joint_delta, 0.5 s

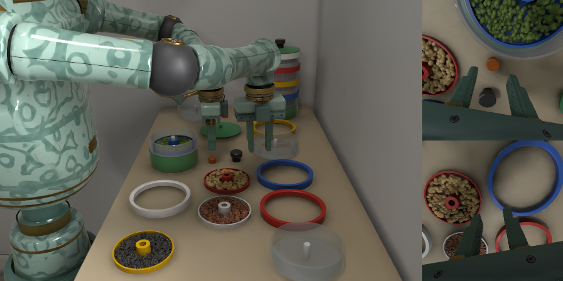R joints 85 -2 -92 55 -130 99 -66, 540 26 921, 1 -1 -100, 100 7 1, 30. L joints 76 37 -92 107 101 -98 101, 426 149 882, 0 0 -100, 1 100 0, 42. Torso joints 353. Base. Camera 432 -853 1324, -1 92 -40, 100 -1 -4

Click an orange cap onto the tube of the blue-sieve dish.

L464492497472457529475500 B500500500
